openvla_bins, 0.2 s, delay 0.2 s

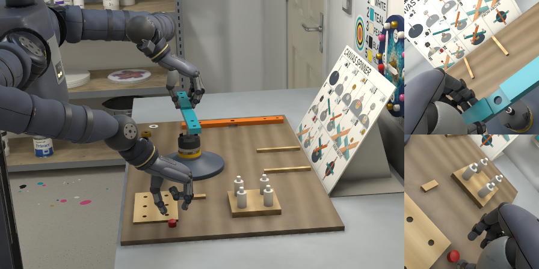R -60 156 1459, 5 93 36, 94 -16 29, 19, tips 15 23 124, 15 70 125, 6 44 75, -10 40 67, -22 39 59. L -43 -81 1754, 4 95 32, -100 6 -5, 21, tips 16 -29 124, 21 -65 125, 4 -64 125, -12 -63 121, -28 -61 109. Base. Camera 1569, -4 -93 -35

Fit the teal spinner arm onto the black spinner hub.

128 128 128 128 128 128 50 128 128 128 128 128 128 128 128 128 128 128 128 128 128 128 128 128 128 128 128 128 16 128 128 128 128 128 128 128 128 128 128 128 128 128 128 128 128 128 128
